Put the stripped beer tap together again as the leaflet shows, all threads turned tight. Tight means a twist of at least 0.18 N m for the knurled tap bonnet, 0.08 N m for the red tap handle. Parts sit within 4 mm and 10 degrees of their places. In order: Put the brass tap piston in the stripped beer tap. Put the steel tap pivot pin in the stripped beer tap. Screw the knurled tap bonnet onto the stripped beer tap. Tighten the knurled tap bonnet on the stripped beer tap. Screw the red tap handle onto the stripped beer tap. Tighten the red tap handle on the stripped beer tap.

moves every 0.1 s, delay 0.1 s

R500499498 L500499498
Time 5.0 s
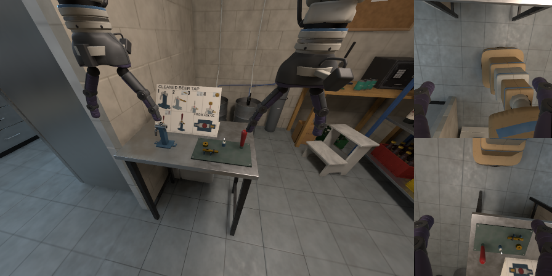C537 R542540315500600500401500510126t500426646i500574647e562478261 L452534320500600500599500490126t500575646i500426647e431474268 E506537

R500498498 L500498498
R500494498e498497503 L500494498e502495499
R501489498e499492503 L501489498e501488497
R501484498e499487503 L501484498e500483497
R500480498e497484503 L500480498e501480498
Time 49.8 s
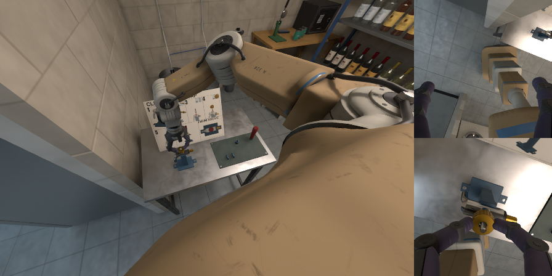C554 R467639336501600497585501553022t500480645i500519646e512539340 L398528264500600500576500564126t500575646i500426647e424467211 E460554

hold
hold
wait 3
R501500499t500525488i500466483
R501502500500501499500
R501503499
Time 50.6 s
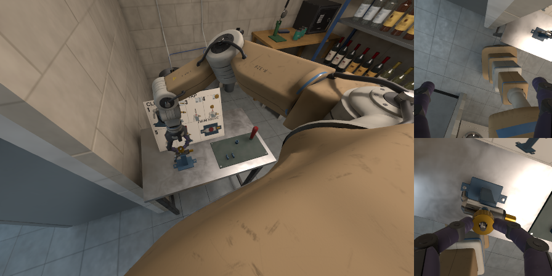C554 R467639336501600497585501553022t500480645i500519646e512539340 L398528264500600500576500564126t500575646i500426647e424467211 E460554

R501503498
R501501499
hold
hold
R502500498500508501500
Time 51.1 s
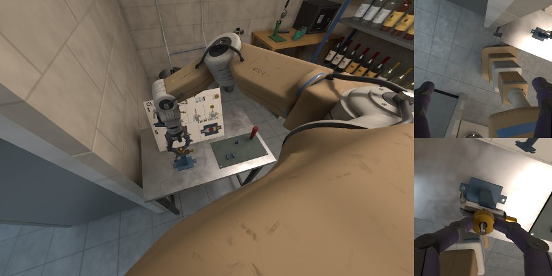C554 R467640336502600497585500553022t500481645i500519646e511540339 L398528264500600500576500564126t500575646i500426647e424467211 E460554

R502500498500516501500
R501501498500519500500
R501501498500519500500
R501501498500520500500
R501501499500520500500
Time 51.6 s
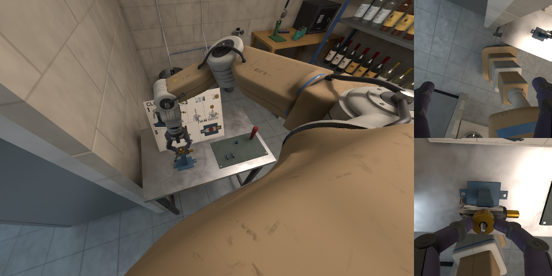C554 R467640336500600497597501526022t500481645i500520646e513541340 L398528264500600500576500564126t500575646i500426647e424467211 E460554

R501501500500520500500
R502501499500520500500
R502501499500520501500
R503501499500519501500
R502501498500520500500
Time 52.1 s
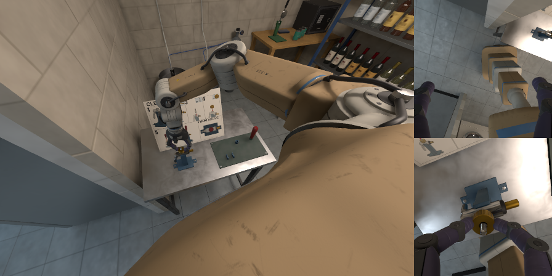C554 R467640336498600497599501489022t500481645i500519646e515544341 L398528265500600500576500564126t500575646i500426647e424467211 E460554

R501501498500522500500
R501501498500533500500
R502501498500545500500
R501501498500551500500
R501501498500551500500
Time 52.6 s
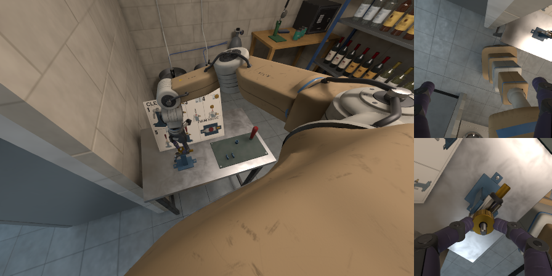C554 R467640336497600498574501433022t500481645i500519646e517547341 L398528264500600500576500564126t500575646i500426647e424467211 E460554

R501501498500551500500
R501501498500551500500e497504498
R501501498501551500500e496499498
R501501498501552500500e495498498
R501501498500553500500e495497498
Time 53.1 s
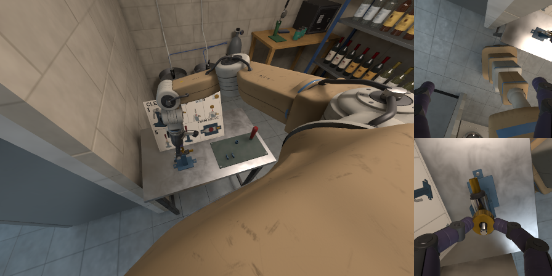C554 R467641336497600502488502401022t500481645i500519646e518550341 L398528265500600500576500564126t500575646i500426647e424467211 E460554

R501501499500552500500
R500501499500553500500e493500496
R501501499500552500500e491498496
R501501499501551500500e492498496
R501501499501552500500e492498496
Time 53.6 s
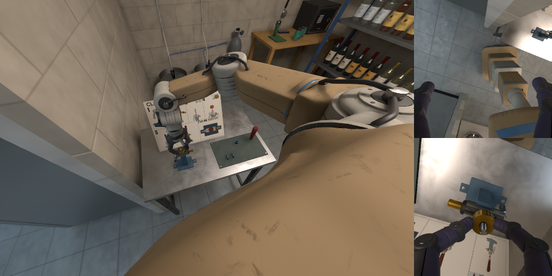C554 R467641336499600503412501453022t500481645i500519646e516549340 L398528265500600500576500564126t500575646i500426647e423467212 E460554

R501501499500553500500e492499496
R501501499500551500500e494501496
R501501500500552500500e493501496
R501501500500551500500
R501501500500552500500e497506497
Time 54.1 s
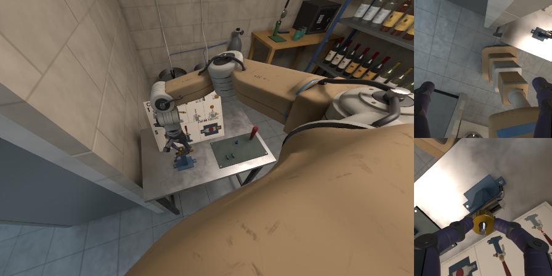C554 R467641336502600503411501546022t500481645i500519646e513548339 L398528265500600500576500564126t500575646i500426647e423467212 E460554

R501501500500549500500
R501501500500531500500
R502501499500512500500
hold
hold
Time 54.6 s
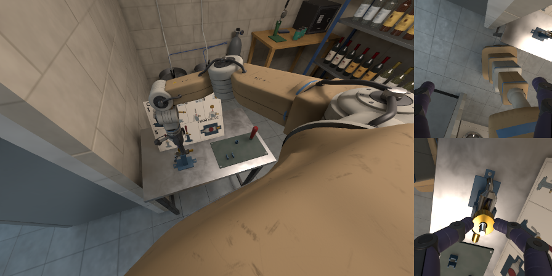C554 R467640336503600501449501586022t500481645i500519646e513550339 L398528265500600500576500564126t500575646i500426647e424467212 E460554

R501498499
hold
R501499499
hold
Rt500521491i500470486
R501500499t500509497i500487496
R502501499t500499500i500501500
Rt500497500i500503500
Rt500496500i500504500
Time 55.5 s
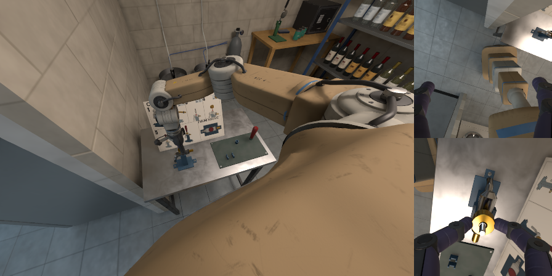C554 R467641336503600501449501586026t500479645i500521646e513550338 L398528265500600500576500564126t500575646i500426647e424467211 E460554

R501500499500494500500t500494500i500506500
R501499499500485500500t500494500i500506500
R501498499500471500500i500504501
R502499499500457500500t500499501i500501501
R501498499499450500500
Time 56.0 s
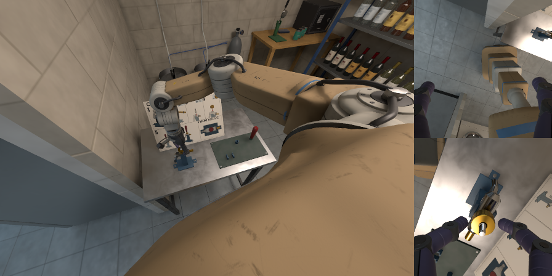C554 R467641336503600502424501565040t500472645i500528646e513550338 L398528264500600500576500564126t500575646i500426647e424467211 E460554

R501498499499448500500e497488501
R501499499499448501500
R501498499500447501500
R501498499500448500500
R501499499500449500500
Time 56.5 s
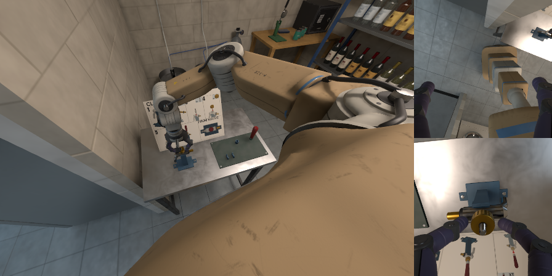C554 R467641336500600503404501473039t500472646i500528647e513544340 L398528264500600500576500564126t500575646i500426647e424467211 E460554

R501499499499449500500e497488499
R502498499499448500500
R501498499500448500500
R501498499500447500500
R501498499500449500500
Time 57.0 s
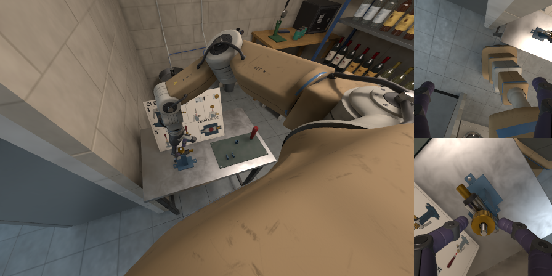C554 R467641336499600501469501405039t500472646i500528647e512538340 L398528264500600500576500564126t500575646i500426647e424467211 E460554

R501499499500448500500
R501499499500447500500e497498498
R500498499500448500500e497502499
R501499499500448500500e497502499
R501499499500448500500e497503499
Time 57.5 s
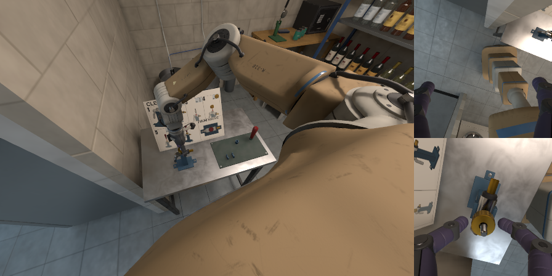C554 R467641336499600499562500421039t500472646i500528647e511536339 L398528264500600500576500564126t500575646i500426647e424467211 E460554

R501498499500448500500
R501498499500448500500e497501498
R501499499500449500500e498503498
R501499499500448500500e497503498
R501498499501448501500e498500499
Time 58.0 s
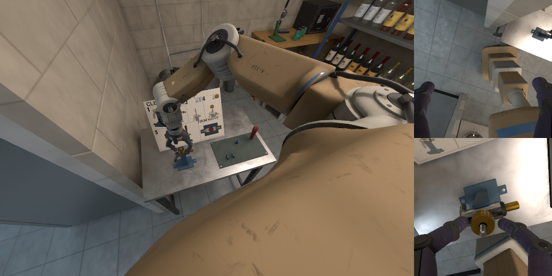C554 R467641336500600499600500507039t500472646i500528647e510536338 L398528264500600500576500564126t500575646i500426647e424467211 E460554

R501499499501447501500e498501499
R501499499500448500500e497502498
R501499499500448500500e497501498
R501498499500448501500
R501498499500449501500
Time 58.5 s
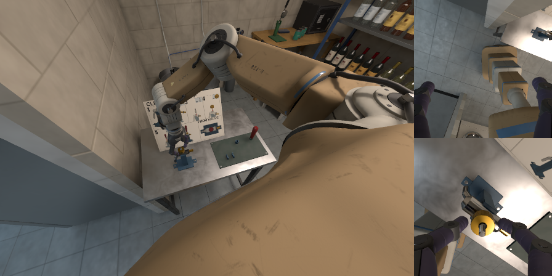C554 R467641336501600500549500587039t500472646i500528647e509535338 L398528264500600500576500564126t500575646i500426647e424467211 E460554

R501498499500466500500
R501499498500487500500
hold
hold
Rt500504500i500496500
Rt500506500i500494500
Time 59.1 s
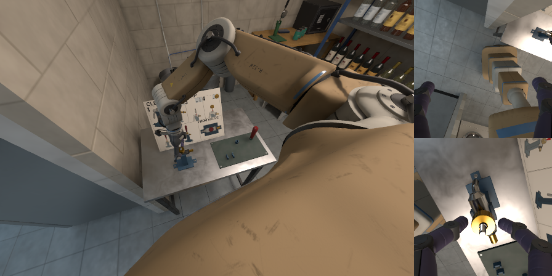C554 R467641336500600500510500599039t500472646i500528647e508533337 L398528264500600500576500564126t500575646i500426647e424467211 E460554

Rt500506500
R501498499500501500500t500506500i500494500
Rt500501500i500499500
Rt500510496i500485494
R501499500500501500500t500519491i500471487
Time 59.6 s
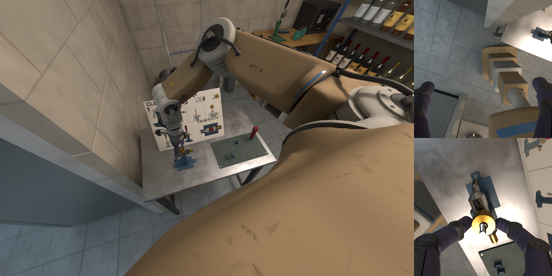C554 R467641336500600500511500599028t500478647i500523647e508533337 L398528264500600500576500564126t500575646i500426647e424467211 E460554

R501499500500505500500t500526487i500463480
R501498499501522500500i500464482
R501498499501541500500
R501498500500550500500t500525489
R501498500500552500500
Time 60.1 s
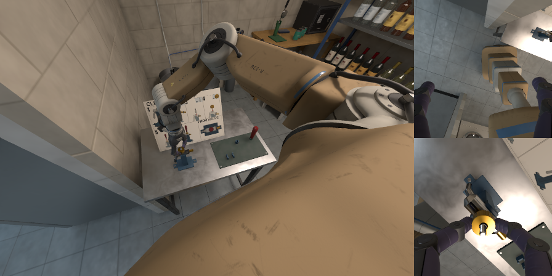C554 R467641336500600500551500586024t500480645i500521646e509535338 L398528264500600500576500564126t500575646i500426647e424467211 E460554

R501498499500552500500
R501498499500553500500
R501498499501551500500
R501498499501552500500
R501498499500552500500
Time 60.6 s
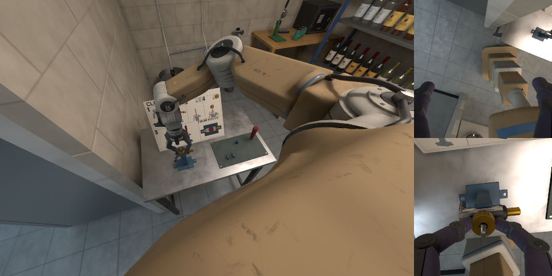C554 R467641336500600500600500505024t500480645i500520646e512541340 L398528264500600500576500564126t500575646i500426647e424467211 E460554

R501498499500552500500
R501498499500552500500
R502498499500551500500
R502498499500551500500
R501498499500552500500
